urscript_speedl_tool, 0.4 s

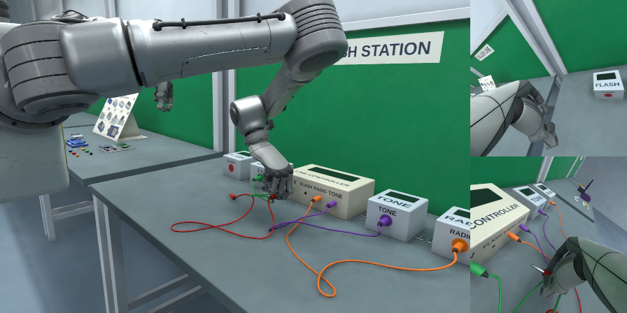R 103 314 790, -4 99 13, 65 12 -75, 0, tips 18 41 122, 19 63 123, 7 48 68, -11 47 60. L -232 123 1091, 5 100 -2, -16 -1 -99, 9, tips 17 -33 122, 18 -69 124, 7 -47 80, -11 -43 71. Base. Camera 376, 0 25 97, 100 0 0

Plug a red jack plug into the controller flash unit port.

speedl(in_tool([0.005, 0.002, 0.002, 0.00, 0.00, 0.00]), a=5) # right
rq_move(255) # right
set_thumb([0.000, 0.000, 0.000]) # right
set_index([0.000, 0.000, 0.000]) # right
set_middle([0.000, 0.000, 0.000]) # right
set_ring([0.000, 0.000, 0.000]) # right
speedl(in_tool([0.000, 0.000, 0.000, 0.00, 0.00, 0.00]), a=5) # left
rq_move(233) # left
set_thumb([0.000, 0.000, 0.000]) # left
set_index([0.000, 0.000, 0.000]) # left
set_middle([0.000, 0.000, 0.000]) # left
set_ring([0.000, 0.000, 0.000]) # left
set_base([0.000, 0.000, 0.000])
